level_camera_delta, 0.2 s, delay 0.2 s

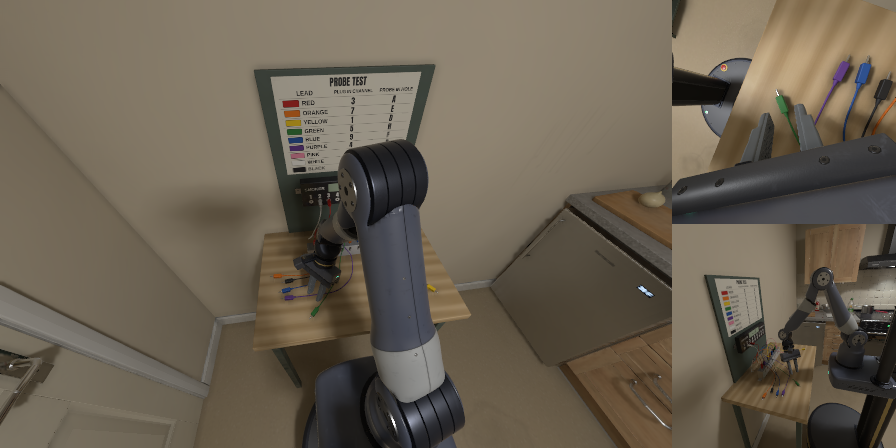R -66 657 346, -24 91 -32, -75 3 66, 28. Base. Head -8 45. Camera 1609, 0 71 71, 100 0 0

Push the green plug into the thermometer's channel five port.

R499534486498485506500 B500500500 E500500
